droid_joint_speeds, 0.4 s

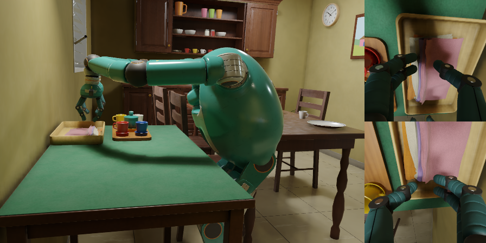R joints 101 55 -66 77 85 -90 39, 619 -203 886, 8 -1 -100, 99 9 8, 27, tips 0 -22 145, 12 22 146, -12 21 146. L joints 107 23 -61 58 -106 96 61, 606 -21 882, 8 1 -100, 99 8 8, 27, tips 0 23 146, 12 -21 147, -12 -21 147. Torso joints 406. Base. Camera 411 1303 1105, -16 -97 -17, -99 15 4

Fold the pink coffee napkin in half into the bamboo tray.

[0.06, 0.02, -0.05, 0.00, 0.05, 0.00, 0.00, 0.79, 0.000, 0.000, 0.000, 0.000, 0.000, 0.000, 0.000, 0.000, 0.000, 0.03, 0.01, 0.01, 0.00, 0.02, 0.03, 0.00, 0.79, 0.000, 0.000, 0.000, 0.000, 0.000, 0.000, 0.000, 0.000, 0.000, -0.001, 0.000, 0.000, 0.000]
